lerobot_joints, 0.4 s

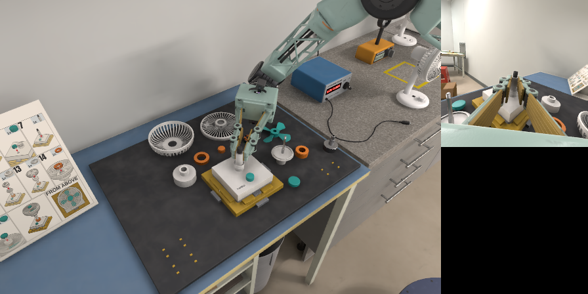R joints 78 66 77 65 103 33, 476 -695 111, 77 63 -5, 63 -77 0, 17. Torso joints 53. Camera 850 -235 689, -40 -60 -69, -82 57 -2
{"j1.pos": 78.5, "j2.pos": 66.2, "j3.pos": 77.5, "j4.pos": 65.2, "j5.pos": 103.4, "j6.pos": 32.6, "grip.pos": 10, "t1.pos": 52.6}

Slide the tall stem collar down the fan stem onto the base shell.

{"j1.pos": 78.5, "j2.pos": 66.1, "j3.pos": 77.5, "j4.pos": 65.2, "j5.pos": 103.4, "j6.pos": 32.6, "grip.pos": 19, "t1.pos": 52.7}
